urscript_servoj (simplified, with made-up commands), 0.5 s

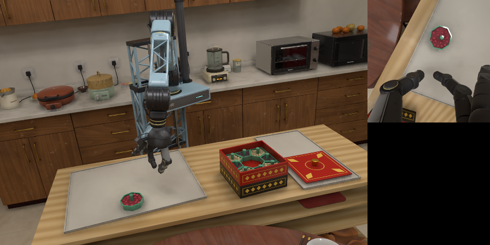R joints 27 43 -7 81 -3 57 141, 703 -434 160, -8 -10 -99, -99 -14 9, 21, tips 0 -23 176, 30 122 160, 0 21 179, -30 125 157. Torso joints 483. Base. Camera 1674 -870 782, -79 47 -39, 54 84 -9
servoj([0.4691, 0.7560, -0.1251, 1.4131, -0.0510, 0.9892, 2.4655])
rq_move(220)
set_thumb([0.000, -0.023, 0.176])
set_index([0.030, 0.122, 0.160])
set_middle([0.000, 0.021, 0.179])
set_ring([-0.030, 0.125, 0.157])
set_torso([0.483])
set_base([0.000, 0.000, 0.0000])

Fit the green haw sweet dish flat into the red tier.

servoj([0.5103, 0.8026, -0.1878, 1.4849, -0.1854, 0.7245, 2.4181])
set_index([0.030, 0.125, 0.157])
set_middle([0.000, 0.021, 0.178])
set_torso([0.484])
set_base([0.000, 0.000, -0.0001])
